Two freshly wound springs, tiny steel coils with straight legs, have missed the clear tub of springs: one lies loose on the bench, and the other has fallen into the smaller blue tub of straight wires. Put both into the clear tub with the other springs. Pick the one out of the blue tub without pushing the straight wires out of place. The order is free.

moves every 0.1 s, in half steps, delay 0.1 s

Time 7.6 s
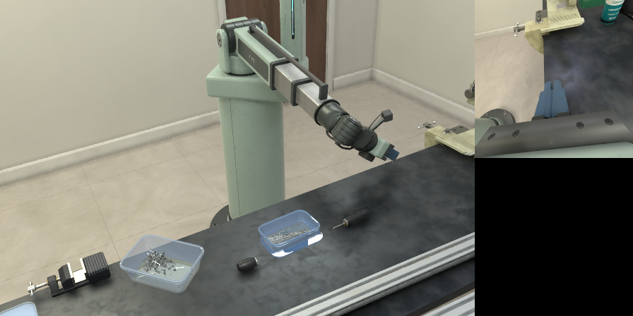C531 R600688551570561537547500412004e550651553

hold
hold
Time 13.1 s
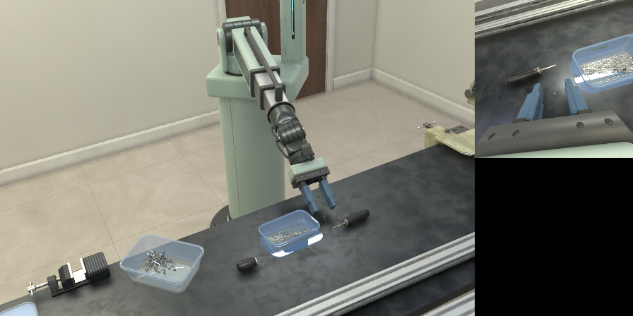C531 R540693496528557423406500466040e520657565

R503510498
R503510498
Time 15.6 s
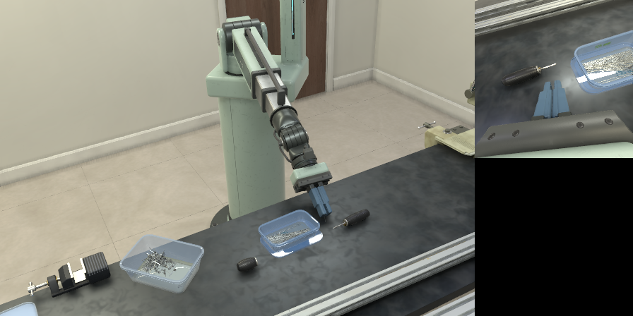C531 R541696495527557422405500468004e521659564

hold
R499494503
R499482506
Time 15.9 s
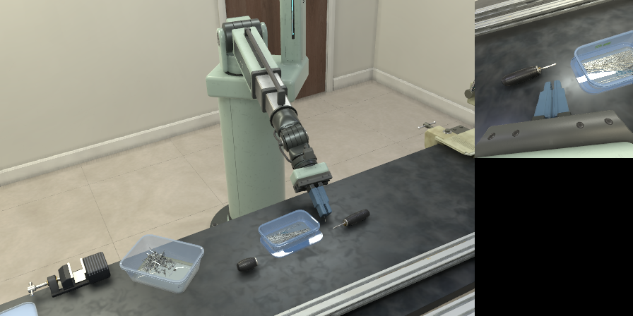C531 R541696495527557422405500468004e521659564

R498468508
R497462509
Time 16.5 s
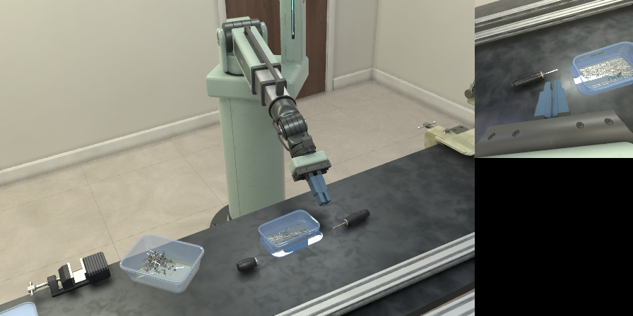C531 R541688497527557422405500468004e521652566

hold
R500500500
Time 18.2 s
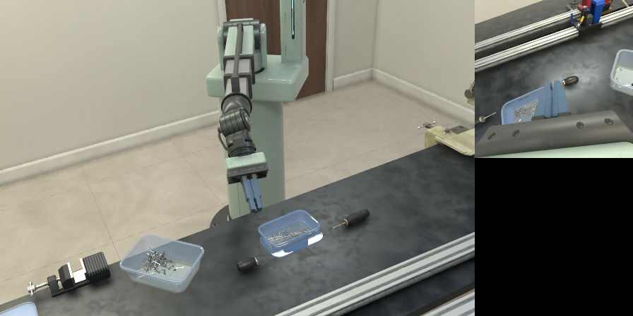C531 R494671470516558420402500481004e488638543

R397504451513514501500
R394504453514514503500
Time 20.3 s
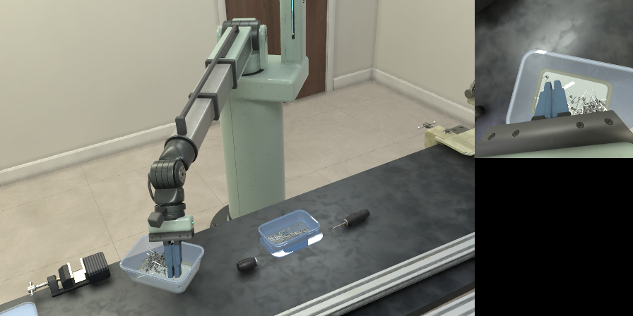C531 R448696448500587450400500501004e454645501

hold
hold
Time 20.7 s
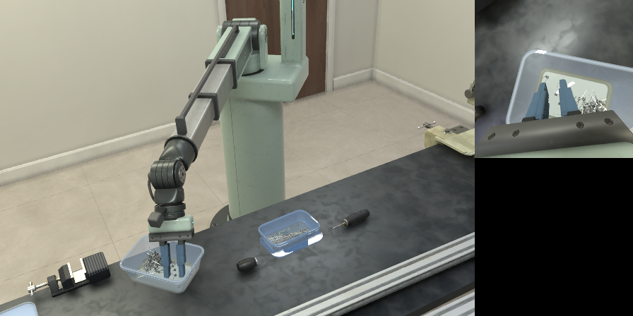C531 R448696448500587450400500501022e454645501

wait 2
R499480503496500501500
R500456507488500501500
R504426514480498499500
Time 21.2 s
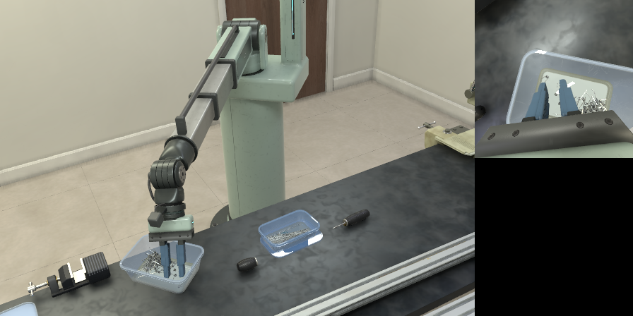C531 R448693448499586449400500501022e454642503

R514412517476496500500
R536408524471490500500
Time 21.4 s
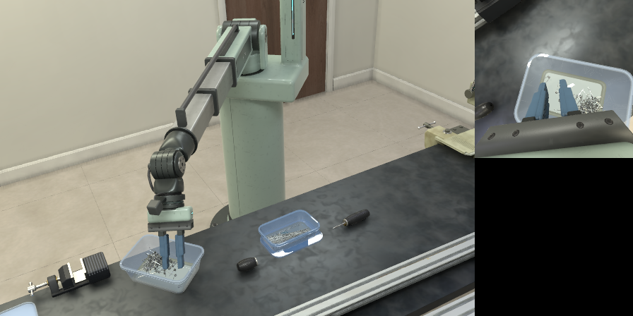C531 R449685450500582442400501500022e454637509

R560424532468482500500
R581450537472474497500
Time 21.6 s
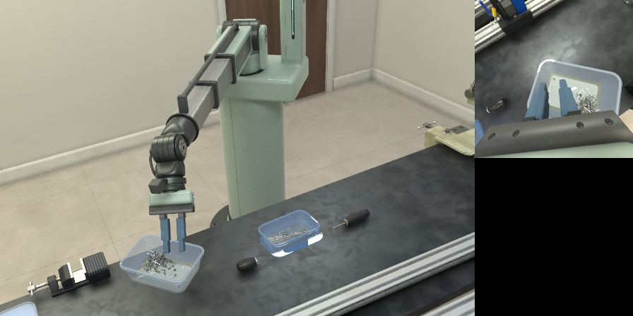C531 R451678452502577437400500498022e456634513

R593474538476470497500
R602494540486468497500
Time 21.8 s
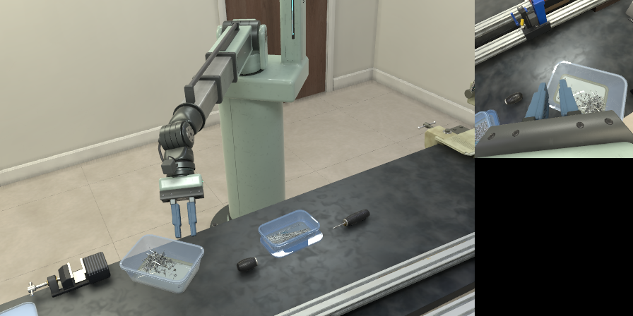C531 R460672456508570429401500489022e460633521

R607504544496468498500
R606510547507466503500
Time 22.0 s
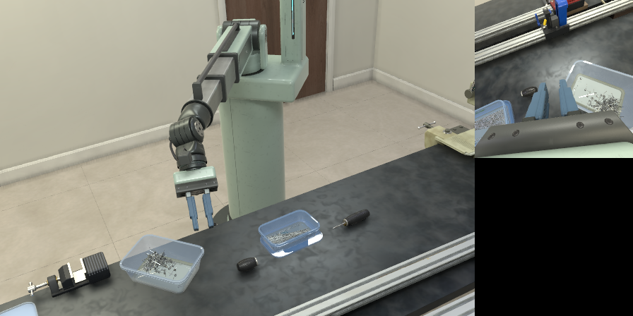C531 R470671460516566427402500478022e464634527

R599516547516466506500
R588520542523470509500
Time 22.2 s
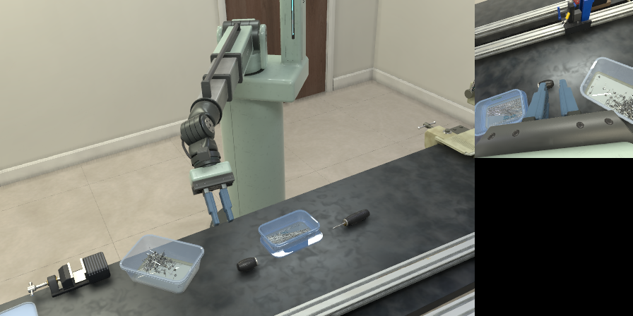C531 R481672465524567430406500467022e470634530

R579526539527474511500
R575534536526478514500
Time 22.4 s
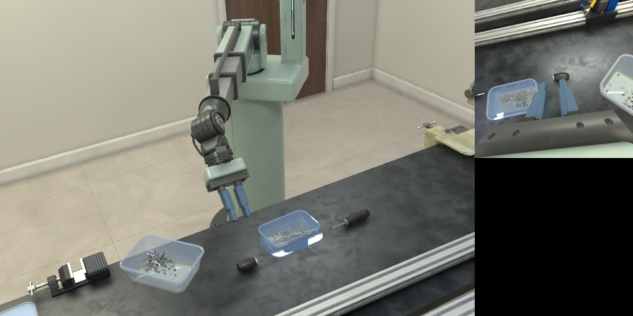C531 R490674469529573438410500457022e476633529

R568540534526482514500
R559540528523488513500
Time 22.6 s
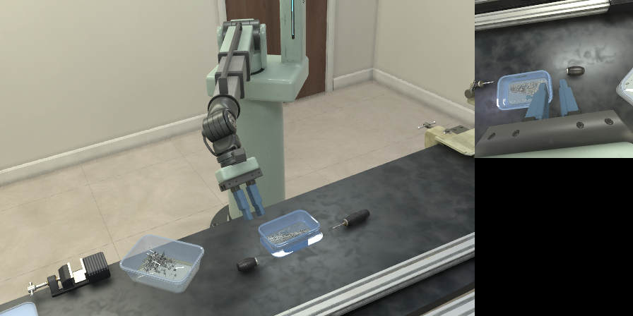C531 R498677473530580448414500450022e482632528

R551540521521492513500
R536534514517496510500
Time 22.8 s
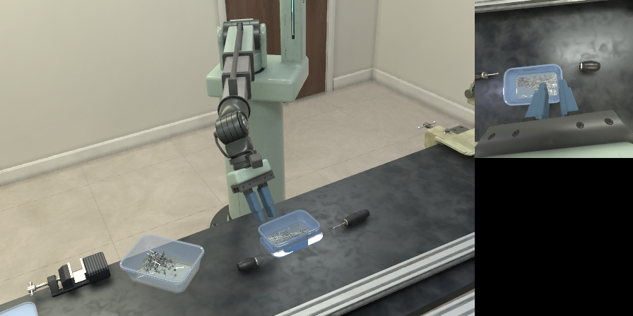C531 R505683476528586457416500445022e491634525

R523524506512498507500
R509512503
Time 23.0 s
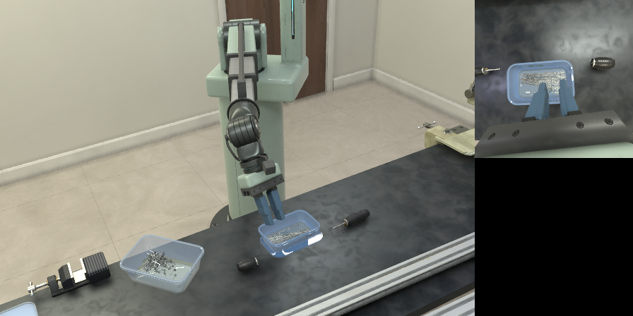C531 R508686477526589462417500444022e494635524

hold
hold
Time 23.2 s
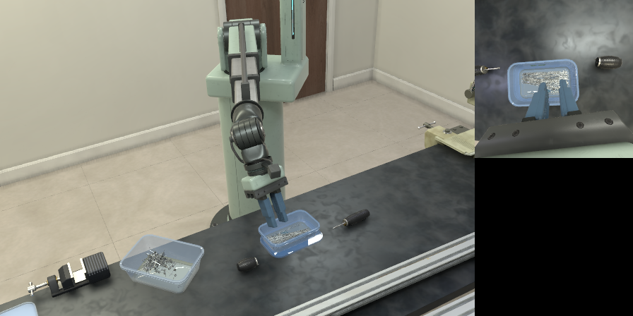C531 R510687478525590464417500444022e495636524

hold
R502510499500500500495
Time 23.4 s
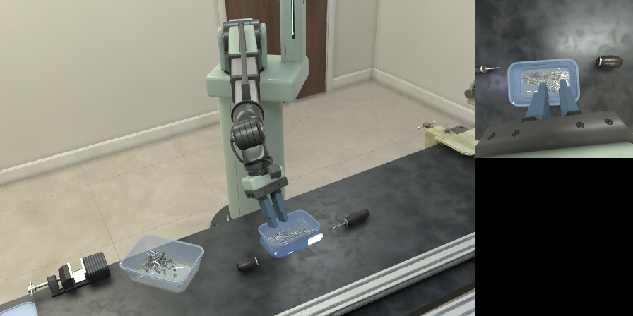C531 R510687478525590464417500444022e495636524

R504522499
R506528498
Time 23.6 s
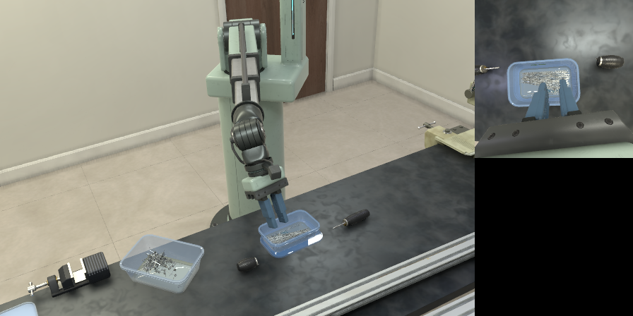C531 R510688478525590464417500444022e495636524

R506528498
R504524499
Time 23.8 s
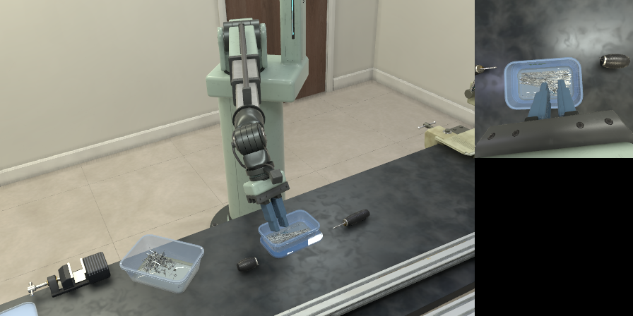C531 R510691478525590464417500444017e496639524

R504520499
R502514499
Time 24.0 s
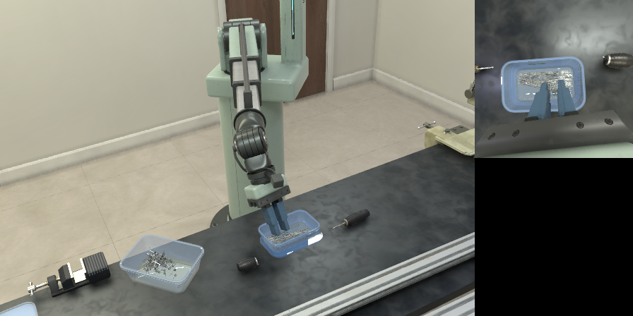C531 R511694478525590464417500444017e496641523

R501510497
R499506498
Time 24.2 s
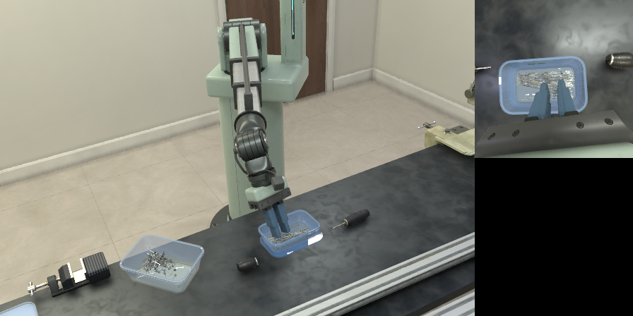C531 R511695477525590464417500444017e496643523

hold
hold
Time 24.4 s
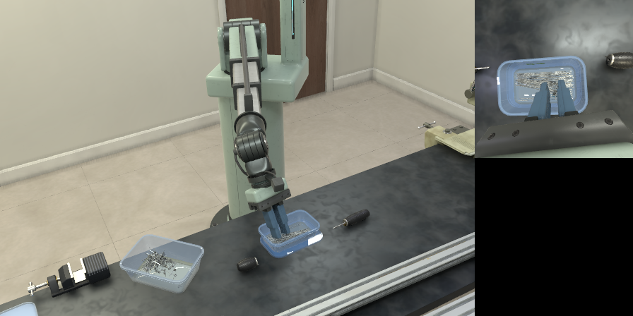C531 R511696477525590464417500444017e496643523

hold
R500500500500500500489
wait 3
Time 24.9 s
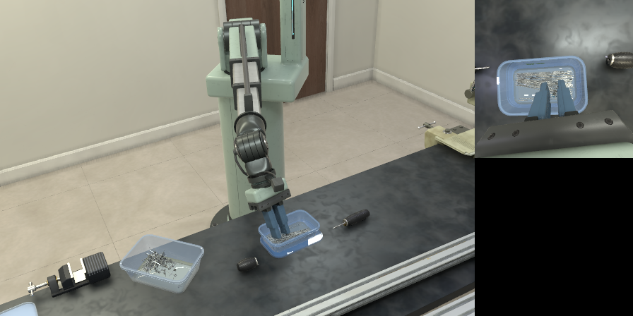C531 R511696477525590464417500444011e496643523

hold
hold
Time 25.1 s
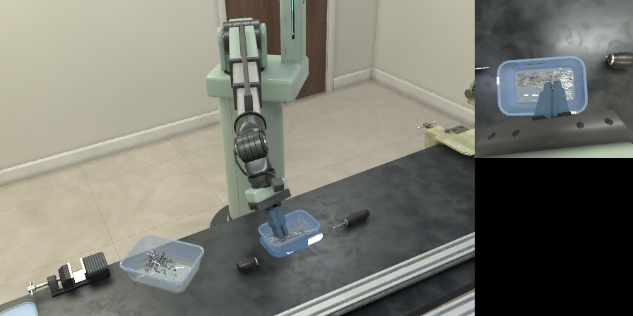C531 R511696477525590464417500444004e496643523

R499494503
R499482503
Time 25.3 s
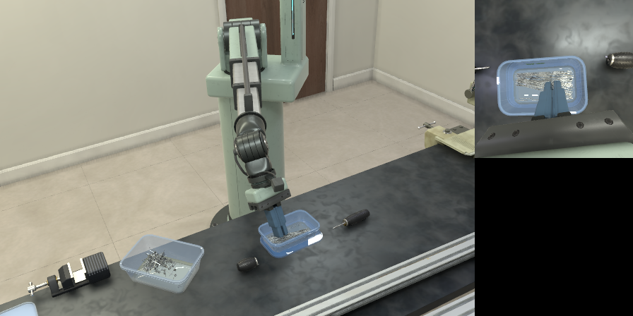C531 R511695477525590464417500444004e496643523

R498470504
R497464502
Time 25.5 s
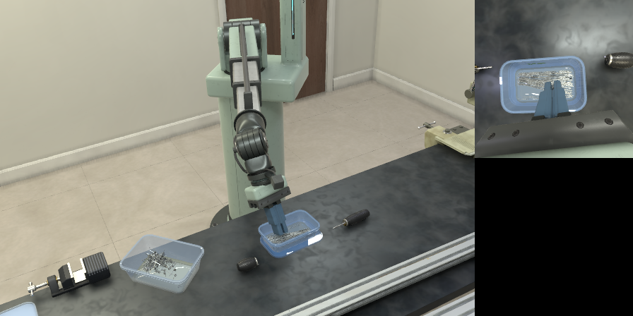C531 R511693478525590464417500444004e496642523

R498466504
R499474503
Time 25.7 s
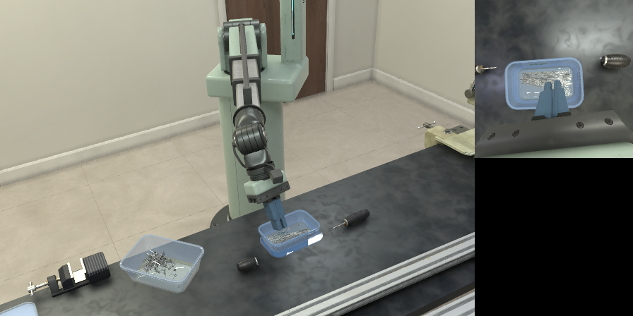C531 R510689478525590464417500444004e496637524

R500486500
R500494500
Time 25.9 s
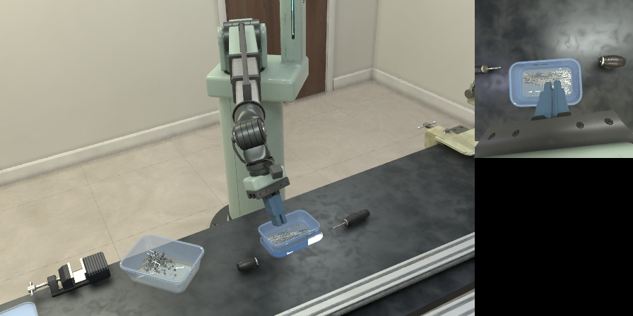C531 R510687478525590464417500444004e496636524

R500498500
hold
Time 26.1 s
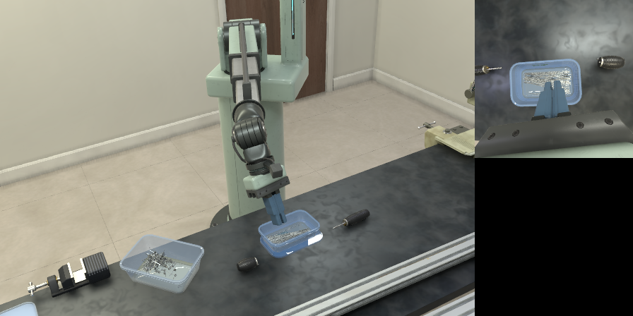C531 R510687478525590464417500444004e496635524

hold
R492484498495502496500
R481466496488504493500
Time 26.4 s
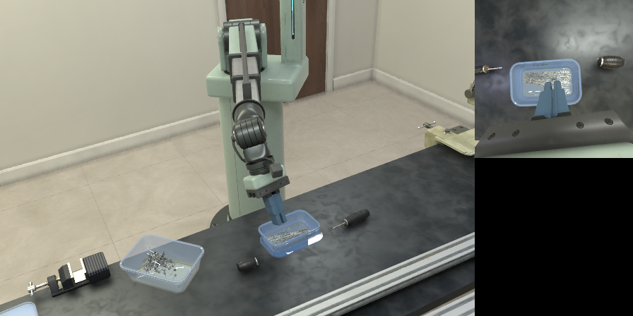C531 R510687478525590464417500444004e496635524

R466450492479506487500
R454444485474510483500
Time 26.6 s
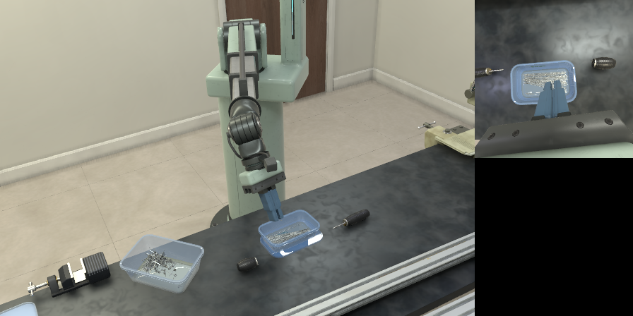C531 R508682478527587459416500445004e494633526

R437446477469514482500
R432458471469518482500
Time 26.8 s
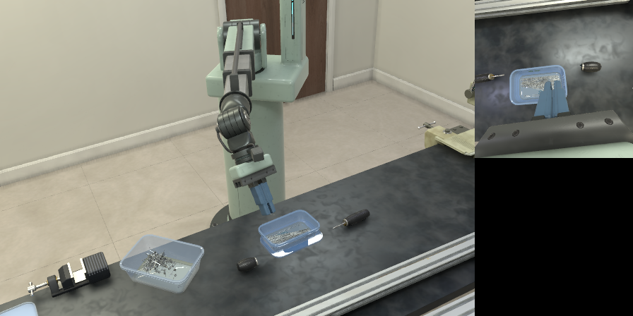C531 R501675475531579447413500450004e485631531

R424474466470522484500
R417484462472524487500
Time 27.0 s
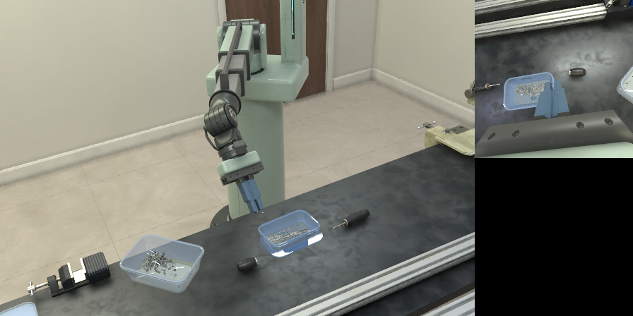C531 R493672472531571436410500456004e478632533

R406492457476528492500
R398494455481530493500
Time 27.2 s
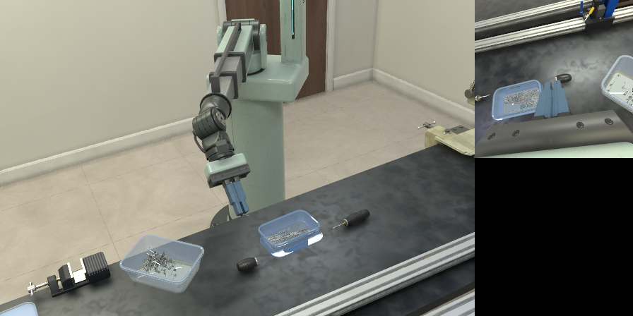C531 R486671469529565430407500462004e475633534

R389498454492532498500
R388502455503532501500
